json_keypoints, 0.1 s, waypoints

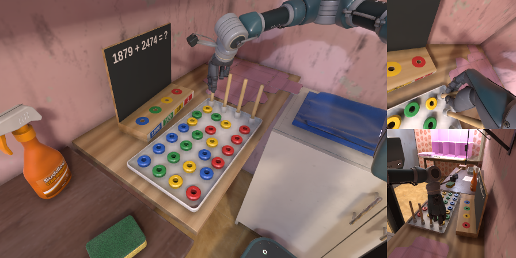R 547 -131 82, -11 11 -99, 70 -70 -15, 4, tips 16 36 124, 23 53 125, 6 57 125, -10 40 62, -21 39 56. Camera 170 425 457, 48 -59 -65, -74 -67 6
{"arm": {"points": [560.7, -143.9, 200.2, 539.0, -122.8, 83.5, 555.6, -139.6, 79.8], "thumb": [15.6, 36.0, 123.8], "index": [23.3, 53.2, 124.7], "middle": [6.1, 56.6, 125.0], "ring": [-9.9, 40.2, 62.2], "little": [-20.7, 39.2, 55.8]}}

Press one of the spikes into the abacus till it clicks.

{"arm": {"points": [563.6, -133.1, 233.1, 542.7, -113.1, 116.2, 557.2, -127.8, 113.0], "thumb": [15.5, 42.2, 122.1], "index": [22.4, 50.1, 123.6], "middle": [6.0, 52.4, 123.1], "ring": [-9.9, 40.2, 59.5], "little": [-20.7, 39.0, 54.3]}}
